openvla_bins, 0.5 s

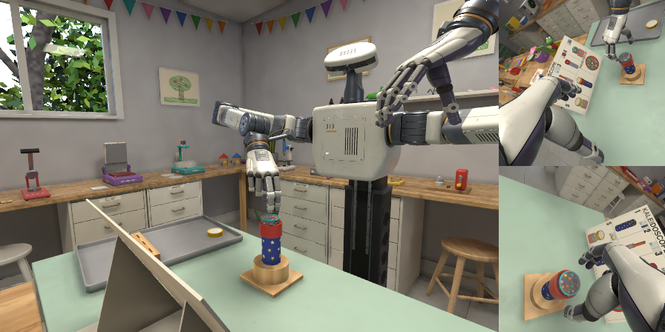R 50 94 660, 2 99 14, 15 14 -98, 74, tips 15 2 124, 24 91 125, 6 91 125, -10 41 60, -22 40 54. L 288 -81 441, 2 99 13, 100 -1 -9, 96, tips 15 12 123, 21 -106 124, 4 -106 125, -13 -107 122, -28 -104 102. Base. Camera 389, -2 -99 -14

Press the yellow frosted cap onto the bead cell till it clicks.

83 124 198 127 132 129 189 128 129 128 128 128 128 128 128 128 128 128 130 128 128 132 128 128 128 128 128 128 255 128 128 128 128 128 128 128 128 128 128 128 128 128 128 128 128 128 128
